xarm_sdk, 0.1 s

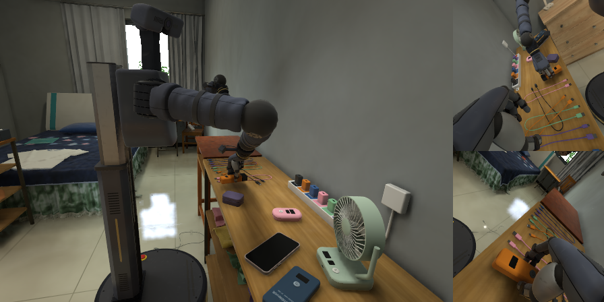R 382 -32 47, 3 4 -100, -13 99 3, 28, tips 15 25 124, 24 67 125, 6 68 125, -10 41 58, -21 39 53. L 400 269 274, 0 0 -100, -29 96 0, 28, tips 15 -17 124, 15 -76 125, 7 -43 74, -10 -40 66, -21 -39 60. Base. Camera 139 -950 442, 21 94 -28, 98 -21 3
right.set_servo_cartesian([382.2, -31.8, 46.6, 178.2, 1.9, -172.4])
right.set_gripper_position(249)
right.move_thumb(15.0, 24.7, 124.1)
right.move_index(24.3, 67.3, 125.3)
right.move_middle(6.3, 68.2, 124.7)
right.move_ring(-9.7, 40.9, 57.8)
right.move_little(-21.1, 39.1, 52.6)
left.set_servo_cartesian([400.0, 269.3, 274.0, 179.9, 0.1, -163.2])
left.set_gripper_position(245)
left.move_thumb(15.2, -17.1, 124.1)
left.move_index(14.9, -76.1, 125.4)
left.move_middle(6.5, -43.4, 73.7)
left.move_ring(-9.9, -40.5, 66.2)
left.move_little(-21.1, -39.1, 59.7)
base.move(0.0, 0.0, 0.0)

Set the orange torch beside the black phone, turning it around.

right.set_servo_cartesian([381.9, -32.0, 51.2, 178.2, 1.8, -172.4])
right.set_gripper_position(117)
right.move_thumb(18.1, 54.6, 113.5)
right.move_index(22.0, 50.8, 120.3)
right.move_middle(5.6, 54.4, 119.6)
right.move_ring(-9.7, 41.4, 56.9)
right.move_little(-20.9, 39.6, 52.3)
left.set_servo_cartesian([399.7, 269.5, 273.8, 179.9, 0.1, -163.1])
left.set_gripper_position(246)
left.move_thumb(15.0, -17.1, 124.2)
left.move_index(14.9, -75.8, 125.3)
left.move_middle(6.5, -43.4, 73.8)
left.move_ring(-10.0, -40.7, 65.8)
left.move_little(-20.8, -39.1, 59.8)
